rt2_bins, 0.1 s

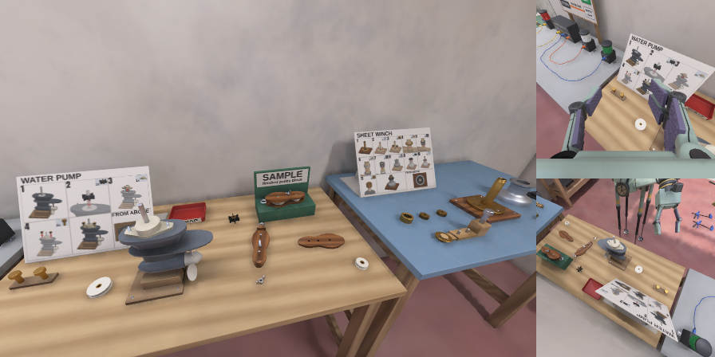R 652 444 1189, 67 46 -57, 57 -82 0, 76. Base. Head -14 29. Camera 244 -22 1374, 85 -21 -49, -24 -97 0

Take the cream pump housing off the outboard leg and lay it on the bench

0 128 128 128 128 128 128 95 131 111 130 128 128
